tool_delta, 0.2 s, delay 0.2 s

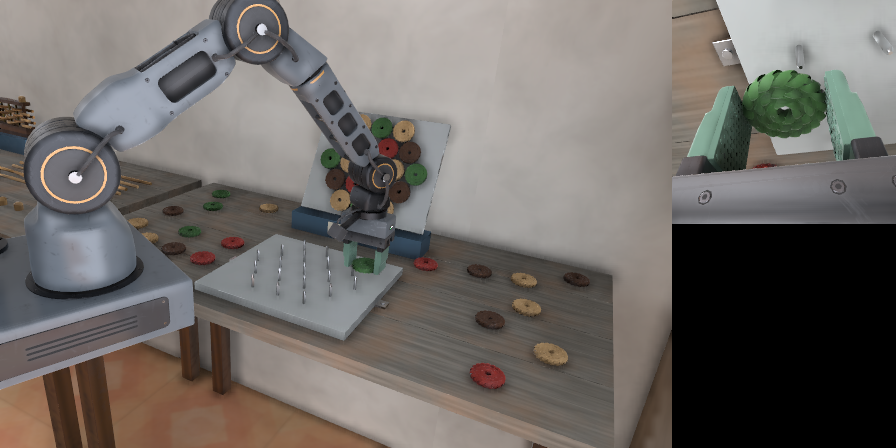R 84 444 911, 1 100 -1, -89 1 46, 53. Base. Camera 524, 2 37 93, 100 -6 0

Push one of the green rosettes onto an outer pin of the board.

R503504503499500500491 B500500500
